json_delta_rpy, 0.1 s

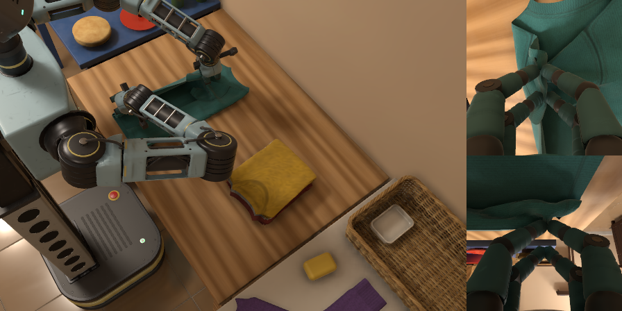R 280 92 63, 0 69 -73, -100 0 0, 0, tips 18 -4 132, 19 11 131, -19 5 133, -19 -4 133. L 558 28 75, 20 31 -93, -18 -92 -35, 0, tips 19 4 131, 19 -13 131, -19 -8 131, -19 8 131. Base. Camera 37 -725 1128, 33 37 -87, 81 -59 6

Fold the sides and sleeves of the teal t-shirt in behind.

{"right": {"position": {"x": 0.0, "y": -2.4, "z": -1.2}, "rotation": {"roll": 1.4, "pitch": 0.0, "yaw": -0.1}}, "left": {"position": {"x": -0.3, "y": -3.1, "z": -4.1}, "rotation": {"roll": 0.8, "pitch": -0.1, "yaw": -1.3}}}
